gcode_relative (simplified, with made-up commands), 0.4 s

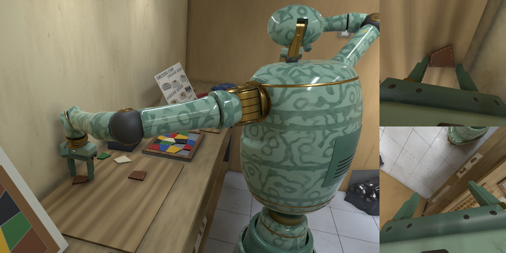R 307 -362 311, 0 0 -100, 0 100 0, 110. L 476 579 25, 0 0 -100, 83 56 0, 63. Base. Camera -384 827 585, 69 -60 -40, -64 -77 4

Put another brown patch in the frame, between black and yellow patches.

T2 G91 G1 X0.2 Y-0.2 Z-0.9 A0.0 B0.0 C0.0 S52.6
